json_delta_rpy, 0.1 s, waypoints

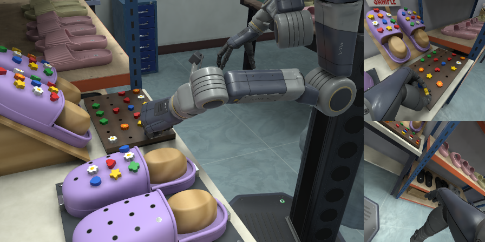R 139 -288 12, 0 0 -100, 100 0 0, 96, tips 15 -12 123, 21 106 124, 4 106 125, -13 107 122, -28 104 102. L 431 139 36, -8 -53 -85, -99 15 1, 8, tips 16 -31 124, 15 -64 125, 7 -43 72, -10 -40 64, -21 -39 58. Base. Camera 456 934 523, -8 -86 -51, -100 9 1

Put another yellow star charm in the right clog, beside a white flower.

{"right": {"position": {"x": -0.6, "y": -0.5, "z": 0.4}, "rotation": {"roll": 0.0, "pitch": 0.3, "yaw": 0.1}}, "left": {"grip": 0.00, "thumb": {"thumb_x": -0.1, "thumb_y": -4.4, "thumb_z": -0.7}, "index": {"index_x": 0.9, "index_y": 4.1, "index_z": -1.3}, "middle": {"middle_x": 0.0, "middle_y": 0.0, "middle_z": -3.0}, "ring": {"ring_x": 0.0, "ring_y": 0.0, "ring_z": -3.0}, "little": {"little_x": 0.1, "little_y": -1.0, "little_z": -2.7}}, "base": {"forward": 0.0, "left": -0.2, "turn_left": 0.0}}
